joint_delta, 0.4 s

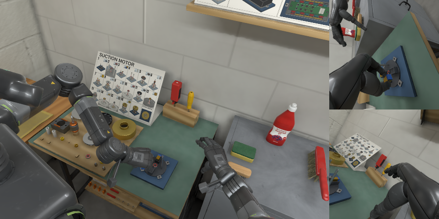R joints 95 53 -128 86 -135 -31 -135, 558 -184 152, 33 56 -76, 49 59 64, 96, tips 15 -12 123, 21 106 124, 4 106 125, -13 107 122, -28 104 102. L joints 92 17 -120 117 25 -67 60, 418 -5 78, 41 28 -87, -56 83 1, 3, tips 15 -33 124, 16 -57 126, 7 -45 63, -10 -42 56, -22 -42 51. Torso joints 321. Base. Camera -17 -388 868, 63 44 -64, 62 -79 7

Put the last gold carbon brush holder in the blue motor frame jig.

R504501499503499501502500t500500500r500500500 L535526457434478765360498t503487496i502512496m500500500r500499499l501501500 T498 B500500500
